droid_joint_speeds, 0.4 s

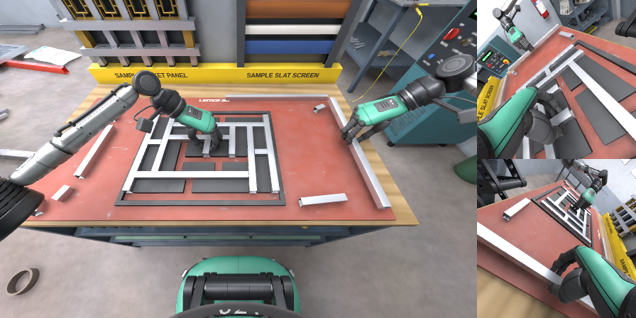R joints 91 70 -82 80 124 -79 -87, 519 -360 47, 0 0 -100, 0 100 0, 15, tips 15 31 124, 23 61 125, 6 61 125, -10 40 59, -21 40 54. L joints 64 43 -51 99 90 -77 -48, 508 100 31, 0 0 -100, 1 100 0, 18, tips 16 -30 124, 24 -64 125, 6 -64 125, -10 -43 55, -22 -42 51. Torso joints 143. Base. Head 0 41. Camera 194 0 426, 55 0 -83, 0 -100 0

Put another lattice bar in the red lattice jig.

[0.19, 0.02, -0.09, 0.02, 0.04, -0.08, 0.07, 0.99, 0.000, 0.000, 0.000, 0.000, 0.000, 0.000, 0.000, 0.000, 0.000, 0.000, 0.002, -0.004, 0.000, 0.002, -0.004, 0.14, 0.02, 0.00, 0.04, 0.09, -0.08, 0.09, 0.69, -0.001, 0.016, 0.000, 0.000, -0.014, 0.000, 0.000, -0.014, 0.000, 0.000, 0.004, 0.009, -0.001, 0.002, 0.008, 0.002, 0.000, 0.000, 0.000, 0.00, 0.00]
